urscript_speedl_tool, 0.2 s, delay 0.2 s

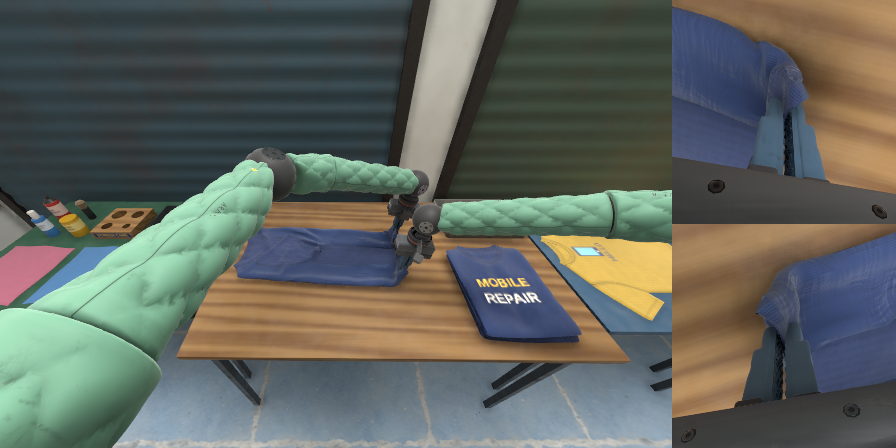R 224 641 505, -16 99 0, -99 -16 6, 5. L 234 641 695, -16 99 1, 99 16 -6, 4. Base. Head 0 41. Camera 1515, 0 67 75, 100 0 0

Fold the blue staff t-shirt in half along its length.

speedl(in_tool([0.000, 0.114, -0.080, 0.03, -0.01, 0.00]), a=5) # right
rq_move(241) # right
speedl(in_tool([0.000, -0.113, -0.082, -0.02, 0.01, 0.00]), a=5) # left
rq_move(255) # left
set_base([0.000, 0.000, 0.00])
set_head([0.00, 0.00])
